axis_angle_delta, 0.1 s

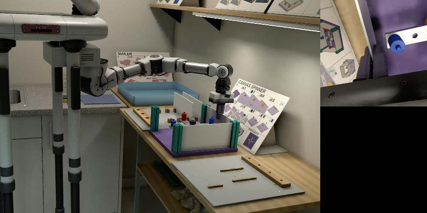R 809 -206 124, -1 0 -100, -99 10 1, 2. Base. Camera -265 -1623 644, 45 85 -27, 89 -45 6

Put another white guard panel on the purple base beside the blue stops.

position: 0.0 0.0 -0.5; gripper: 0.0
base: 0.0 0.0 0.0
